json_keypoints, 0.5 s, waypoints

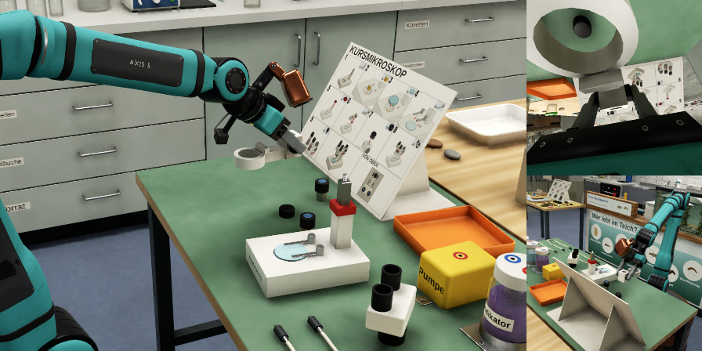R 596 -100 149, 69 -20 -70, 29 96 1, 55. Camera -392 -940 685, 66 61 -43, 69 -73 1
{"arm": {"points": [512.8, -75.8, 232.4, 584.8, -136.0, 148.6, 606.4, -63.7, 149.2]}}

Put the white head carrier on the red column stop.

{"arm": {"points": [432.1, -236.1, 306.8, 492.0, -306.1, 223.2, 523.4, -248.6, 223.3]}}
